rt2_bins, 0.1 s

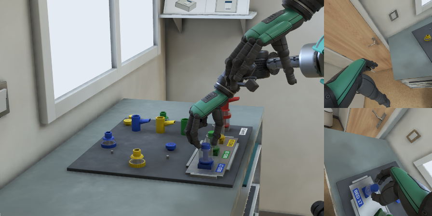R 469 -82 89, 0 -2 -100, 97 23 -1, 31, tips 15 24 125, 24 70 125, 6 70 125, -10 41 59, -22 40 54. L 422 265 336, -1 0 -100, -100 -3 1, 96, tips 15 12 123, 21 -106 124, 4 -106 125, -13 -107 122, -28 -104 102. Base. Camera 678 1174 553, -7 -96 -28, -100 8 -2

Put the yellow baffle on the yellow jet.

0 128 128 131 128 128 128 166 128 127 128 128 128 128 128 128 128 128 128 129 128 128 130 128 128 128 128 128 128 0 128 128 128 128 128 128 128 128 128 128 128 128 128 128 128 128 128 128
